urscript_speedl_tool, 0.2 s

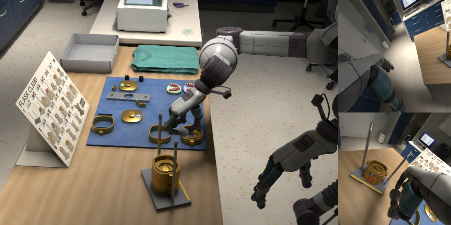R 84 879 1233, 0 100 0, -95 0 -32, 21, tips 24 29 134, 26 86 136, 9 56 79. L 302 698 757, -1 100 0, 91 1 41, 119, tips 22 14 152, 30 -130 154, 6 -130 154. Base. Camera 1019, 2 54 84, 100 -4 0

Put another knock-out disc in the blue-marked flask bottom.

speedl(in_tool([0.189, 0.047, -0.014, 0.00, 0.00, 0.00]), a=5) # right
rq_move(242) # right
set_thumb([0.000, 0.000, 0.000]) # right
set_index([0.000, 0.000, 0.000]) # right
set_middle([0.000, 0.000, 0.000]) # right
speedl(in_tool([0.000, 0.000, 0.000, 0.00, 0.00, 0.00]), a=5) # left
rq_move(0) # left
set_thumb([0.000, 0.000, 0.000]) # left
set_index([0.000, 0.000, 0.000]) # left
set_middle([0.000, 0.000, 0.000]) # left
set_base([0.000, 0.000, 0.00])
